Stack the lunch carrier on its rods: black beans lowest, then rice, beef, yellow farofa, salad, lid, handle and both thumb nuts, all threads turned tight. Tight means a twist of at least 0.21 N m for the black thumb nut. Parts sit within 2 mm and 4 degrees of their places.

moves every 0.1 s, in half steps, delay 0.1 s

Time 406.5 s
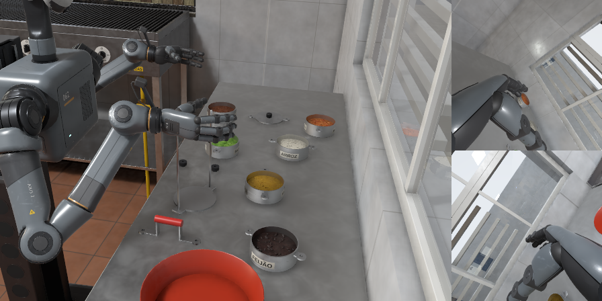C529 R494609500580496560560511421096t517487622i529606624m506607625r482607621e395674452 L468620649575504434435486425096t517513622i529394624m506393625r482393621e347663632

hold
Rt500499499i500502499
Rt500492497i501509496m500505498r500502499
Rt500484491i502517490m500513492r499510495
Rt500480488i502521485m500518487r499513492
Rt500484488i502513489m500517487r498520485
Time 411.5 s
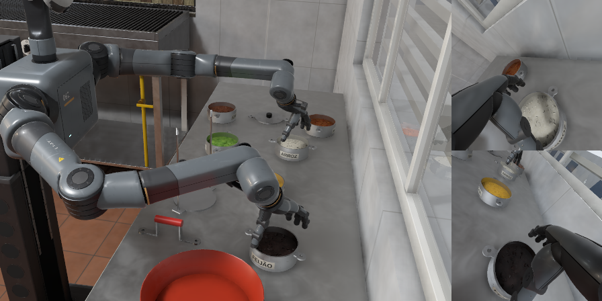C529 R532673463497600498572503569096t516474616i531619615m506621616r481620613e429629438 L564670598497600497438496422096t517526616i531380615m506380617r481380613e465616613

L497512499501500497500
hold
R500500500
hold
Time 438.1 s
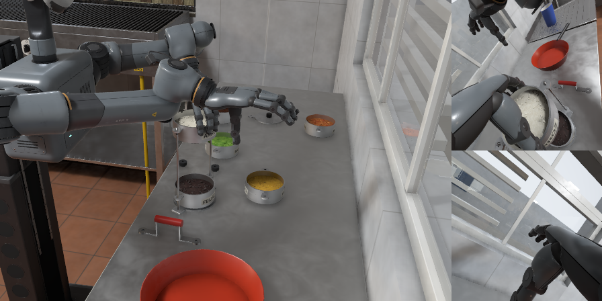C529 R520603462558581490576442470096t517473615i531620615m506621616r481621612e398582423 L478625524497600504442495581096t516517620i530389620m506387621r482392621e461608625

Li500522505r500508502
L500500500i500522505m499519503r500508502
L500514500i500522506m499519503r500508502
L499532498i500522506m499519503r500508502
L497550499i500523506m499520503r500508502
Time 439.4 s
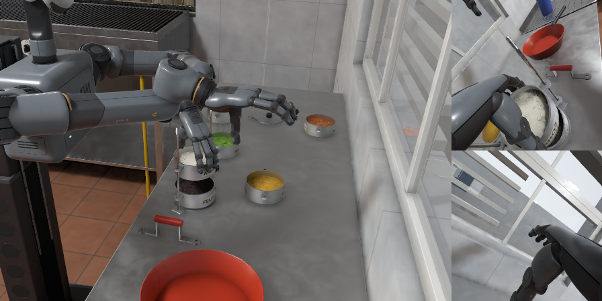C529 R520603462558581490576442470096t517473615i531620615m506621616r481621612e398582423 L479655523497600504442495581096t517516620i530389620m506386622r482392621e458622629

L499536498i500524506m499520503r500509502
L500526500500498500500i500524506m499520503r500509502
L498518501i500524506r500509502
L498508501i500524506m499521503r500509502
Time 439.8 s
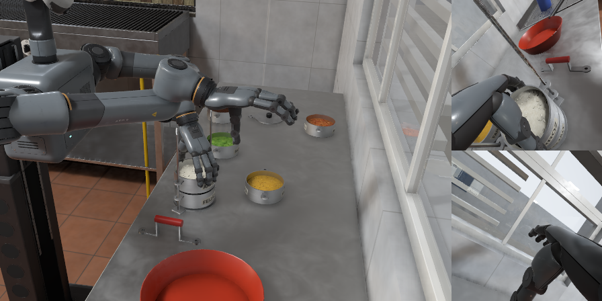C529 R520603462558581490575442470096t517473615i531620615m506621616r481621612e398582423 L479665523497600504442495581096t517516620i530389620m506386622r482392621e457625630

Li500524506m499521503r500509502
Li500524506m499521503r500509502
Li500524506m499521503r500510503
L500502500t498480504i500518505m499516503r500507502
Lt499493502i500506502m500505501r500502501
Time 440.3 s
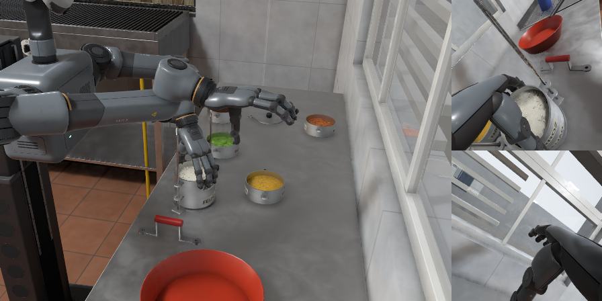C529 R520603462558581490575442470096t517473615i531620615m506621616r481621612e398582423 L479666523498600503441496581096t517517620i530388619m506386622r482392621e457626630

Lt500501500i500499500m500499500r500499500
Lt500501499i500499499m500499499r500499499
Lt500500499i500499499m500498498r500498499
Lt500500499i500498499m500498498r500497498
Lt500506497i501494496m500495496r499493495
Lt500510495i501491493m500494495r499493495
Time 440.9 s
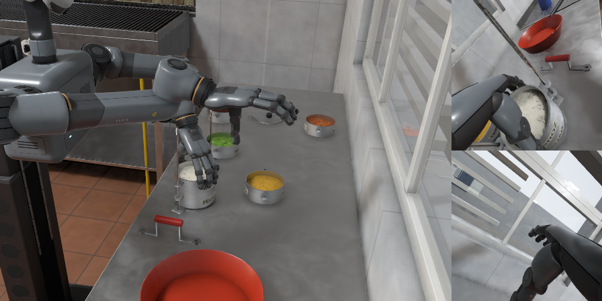C529 R520603462558581490575442470096t517473615i531620615m506621616r481621612e398582423 L479666523497600504441495581096t517520618i530385618m506383619r482388619e457626630

Lt500507497i501493495m500496497r499492494
Li500498499m500499499
Li500502502
hold
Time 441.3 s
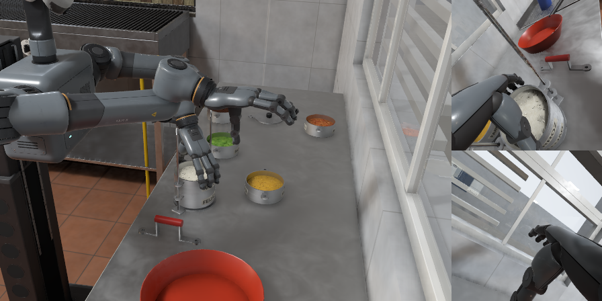C529 R520603462558581490575442470096t517473615i531620615m506621616r481621612e398582423 L479666523497600504441495581096t517527615i531378613m506378616r481379612e457626630

hold
L500482500
L500460500
L500436500t500501500
L500416500
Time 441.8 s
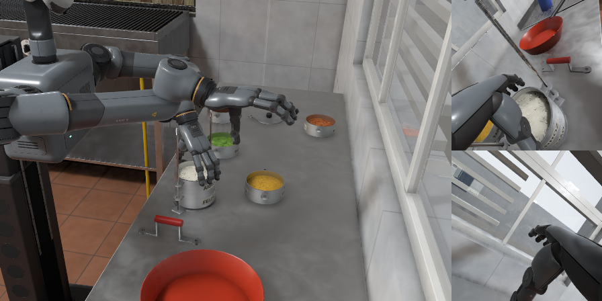C529 R520603462558581490575442470096t517473615i531620615m506621616r481621612e398582423 L479662523497600504441495581096t517527615i531380614m506378616r481379612e458624630

L500400500
L500390500
L500388500
L501390502499500498500
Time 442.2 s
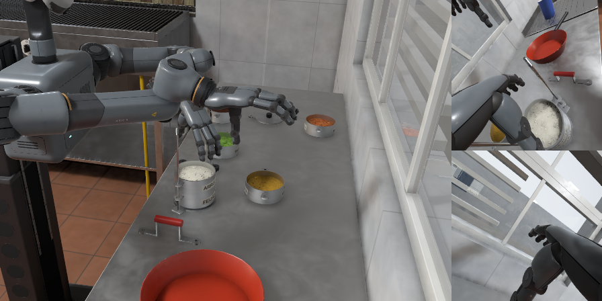C529 R520603462558581490575442470096t517473615i531620615m506621616r481621612e398582423 L478641523497600504441495581096t517525617i531380614m506378616r481379612e460615628

L504392509497496495500
L510396522493490490500
L521422546488480482500e478476542
L530450566479472473500e459496571
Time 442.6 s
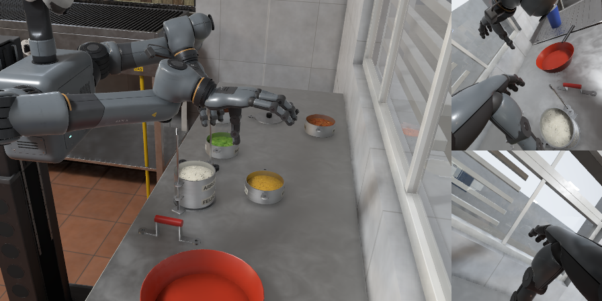C529 R520603462558581490575442470096t517473615i531620615m506621616r481621612e398582423 L479617525501600501439500579096t517525617i531380614m506378616r481379612e460604627

L536468577476468468500
L538478581478466467500
L542482583479462469500
L546482585479460473500
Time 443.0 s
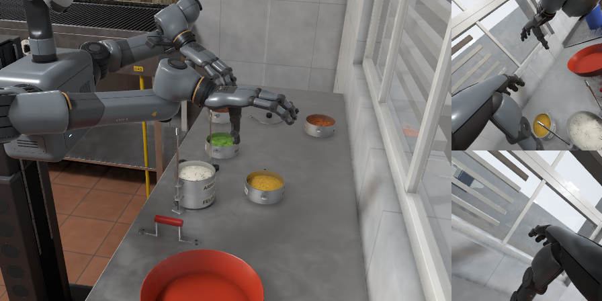C529 R520603463558581490576442470096t517473615i531620615m506621616r481621612e398582423 L488608541525596487425528560096t517525616i531380614m506378616r481379612e448603645

L550482592480458477500
L555482598482454481500
L556484600485454486500
L556486597486456490500
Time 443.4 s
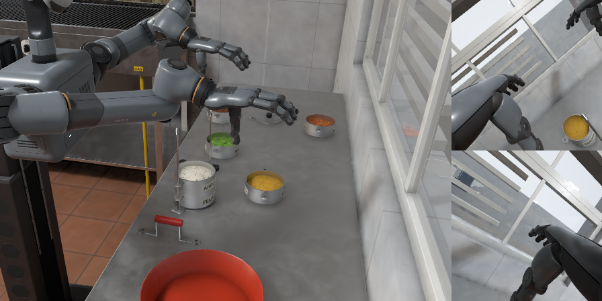C529 R520603462558581490575442470096t517473615i531620615m506621616r481621612e398582423 L500603561548586484418550527096t517526616i531380614m506378616r481379612e430599658

L551488586488460493500
L543490570493466497500
L530492552494476499500
L521496534497484499500
